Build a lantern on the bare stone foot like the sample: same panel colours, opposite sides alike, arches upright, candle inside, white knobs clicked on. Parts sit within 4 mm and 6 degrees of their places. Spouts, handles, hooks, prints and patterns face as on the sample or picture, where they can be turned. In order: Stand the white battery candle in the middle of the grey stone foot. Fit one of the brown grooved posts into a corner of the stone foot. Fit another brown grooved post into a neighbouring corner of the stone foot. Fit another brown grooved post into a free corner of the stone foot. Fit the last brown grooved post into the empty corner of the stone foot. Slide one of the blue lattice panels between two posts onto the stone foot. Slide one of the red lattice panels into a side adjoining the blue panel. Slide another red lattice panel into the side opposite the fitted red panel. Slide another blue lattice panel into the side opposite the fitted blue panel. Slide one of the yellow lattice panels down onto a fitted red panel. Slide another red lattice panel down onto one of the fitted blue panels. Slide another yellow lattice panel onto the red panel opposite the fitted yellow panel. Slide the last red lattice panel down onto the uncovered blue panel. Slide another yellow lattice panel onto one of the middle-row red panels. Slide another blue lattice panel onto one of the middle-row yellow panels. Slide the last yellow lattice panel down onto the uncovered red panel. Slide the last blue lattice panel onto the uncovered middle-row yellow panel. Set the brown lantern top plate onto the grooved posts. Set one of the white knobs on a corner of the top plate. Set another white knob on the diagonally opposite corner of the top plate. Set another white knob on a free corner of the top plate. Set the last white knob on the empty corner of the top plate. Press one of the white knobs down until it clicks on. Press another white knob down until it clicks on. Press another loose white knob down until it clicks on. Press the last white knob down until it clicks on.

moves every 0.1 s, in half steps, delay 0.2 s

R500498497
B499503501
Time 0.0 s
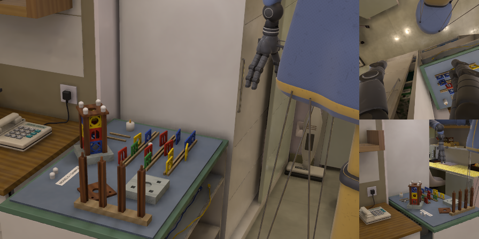C522 R590648718501600500428500430152t500408677i515590678m485590678e651534799

B496510503
B492520506
B487530509
B483538511
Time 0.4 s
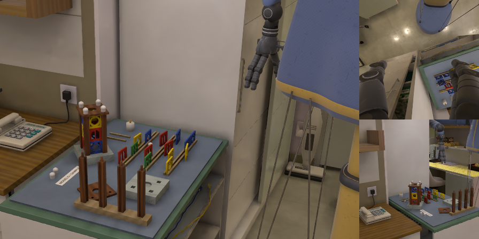C522 R588649716501600499429500430152t500408677i515590678m485590678e650534797

B480546513
B478553515
B476557517
B474560518
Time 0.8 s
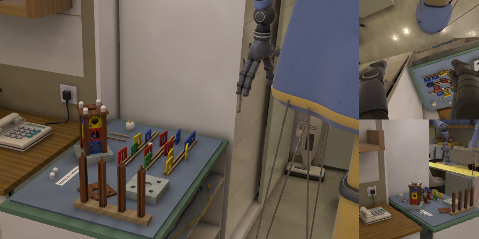C522 R577648695501600500431500427152t500408677i515590678m485590678e636534781

R501498499 B473562519
B473563519
B474560518
B476557516
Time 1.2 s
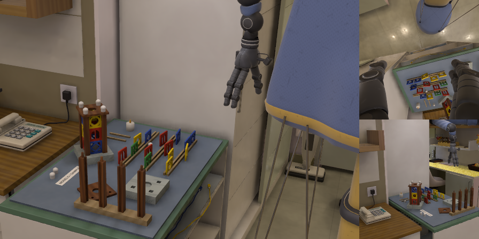C522 R561648666501600500435500424152t500408677i515590678m485590678e617534756

B478551515
B481544513
B485536511
B489527508
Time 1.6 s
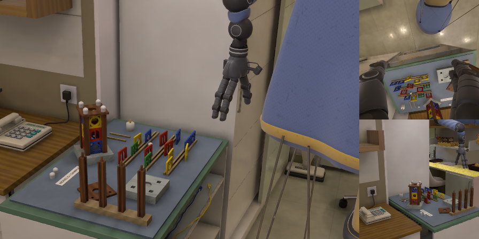C522 R549648639501600500439500421152t500408677i515590678m485590678e601534731

B492517505
hold
hold
hold
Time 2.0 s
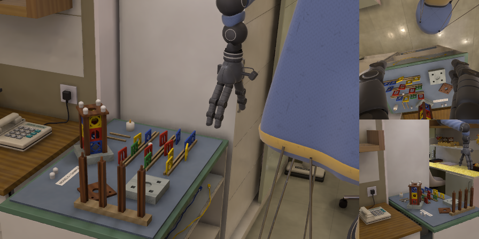C522 R544648627501600500440501420152t500408677i515590678m485590678e593534718

hold
hold
hold
hold
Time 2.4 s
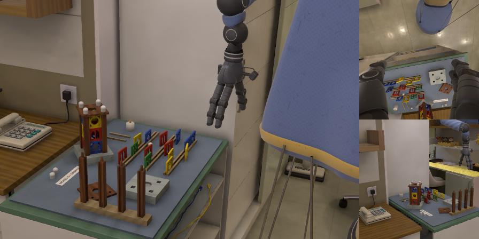C522 R545648628501600499441500420152t500408677i515590678m485590678e593534717

hold
hold
Re510488502
Re501464499
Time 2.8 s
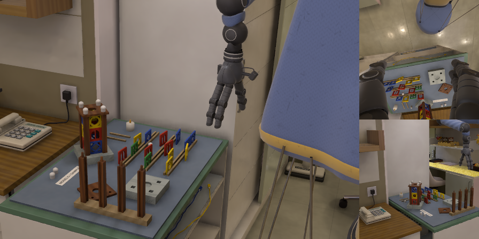C522 R544648627501600500441500420152t500408677i515590678m485590678e592534717

Re496450496
Re495450494
Re497456494
Re502462496
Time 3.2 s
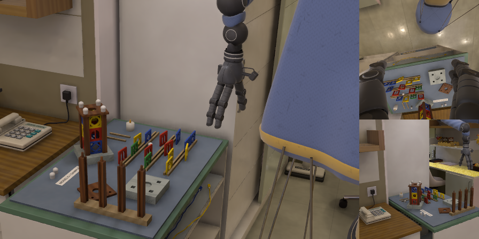C522 R544648628501600500440500420152t500408677i515590678m485590678e590527716

Re500462494
Re500462494
Re500466494
Re499464493
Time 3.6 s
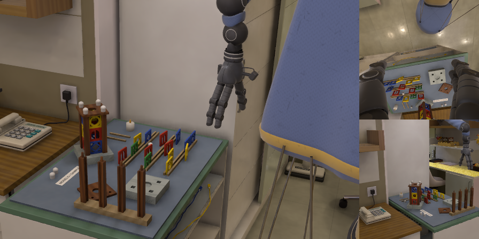C522 R544648628501600500440500420152t500408677i515590678m485590678e586518714

Re493464490
Re497466491
Re496466490
Re496468490
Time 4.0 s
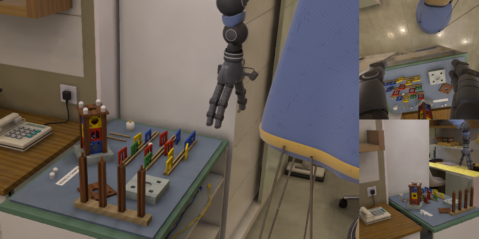C522 R544648627501600500440500420152t500408677i515590678m485590678e583509712

Re496468490
Re495472489
Re496472490
Re499474490
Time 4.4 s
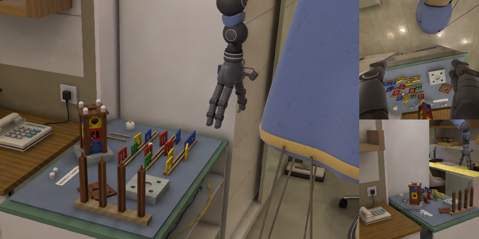C522 R544648628501600500440500420152t500408677i515590678m485590678e579501709

hold
hold
hold
hold
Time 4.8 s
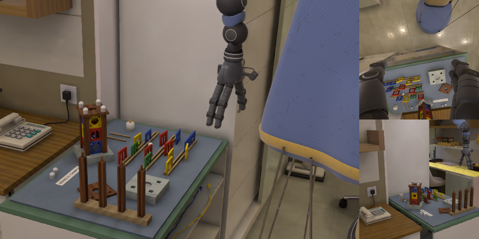C522 R544648627501600500440500420152t500408677i515590678m485590678e577496706

R497490494500498500500e474434467
R493478498e455378432
R481468515e503416465
R468468533500496500500e569498526
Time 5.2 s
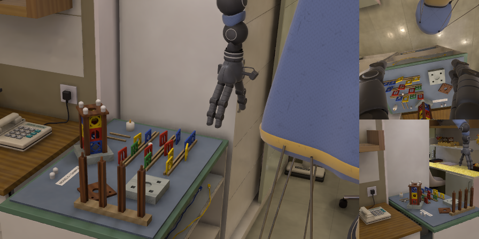C522 R544647628501600499441500419152t500408677i515590678m485590678e574491703

R451482562500492500500e594558562
R435500583500490500500e586592568
R425508590500488500500e573612563
R418506585501488501500e562618554
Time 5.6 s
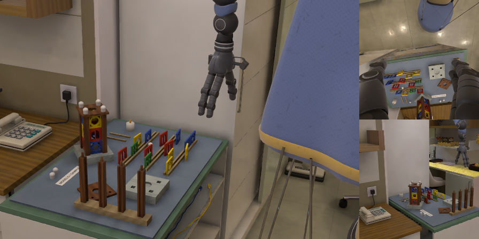C522 R535642637501600500445500417152t500408677i515590678m485590678e581484703

R417504584503488500500e544612541
R420504584504488502500e519570520
R420506584504488502500e498526507
R421504585503488503500e484508498
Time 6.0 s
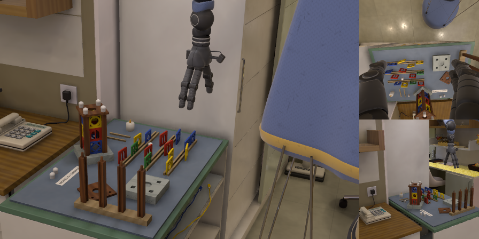C522 R521644655501600499451499413152t500408677i515590678m485590678e593507714

R421504585503488503500e476506495
R425506584503488503500e473508495
R437516567501490501500e468516495
R452526548501494501500e468520495
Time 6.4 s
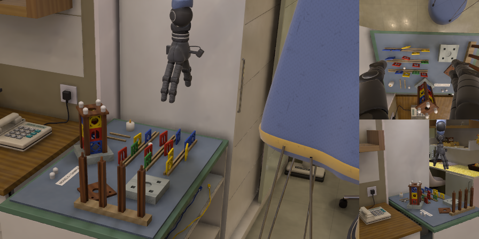C522 R502646676501600499460499408152t500408677i515590678m485590678e591511714

R472528526504496502500
R490522507
R497512497
hold
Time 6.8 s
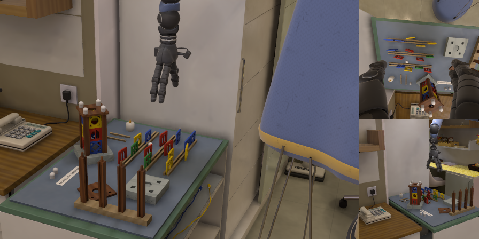C522 R493652686501600500465500406152t500408677i515590678m485590678e585513713

hold
hold
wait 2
R502498496
R502496493
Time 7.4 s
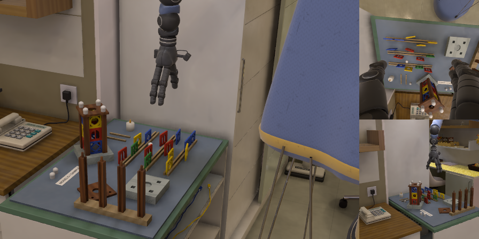C522 R493653686500600500465500406152t500408677i515590678m485590678e584515713

hold
R500494494
hold
hold
